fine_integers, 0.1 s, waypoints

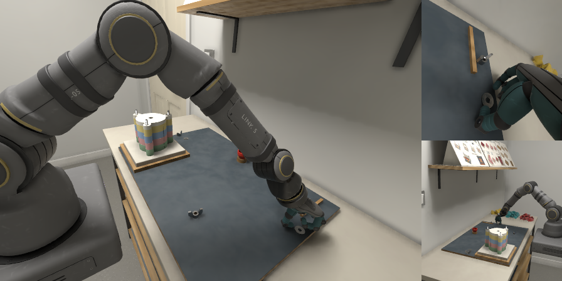R 553 -252 16, 0 0 -100, 77 -64 0, 21, tips 13 16 91, 14 63 92, 6 36 62. Base. Camera 169 -379 409, 53 72 -45, 82 -57 5
55260,-25245,1616,-28448,-13299,-7,2122,1343,1581,9087,1368,6309,9189,563,3616,6215,0,0,0

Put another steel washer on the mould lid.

55190,-25210,805,-28449,-13304,-4,2100,1351,1640,9084,1371,6315,9184,565,3617,6226,89,-49,6
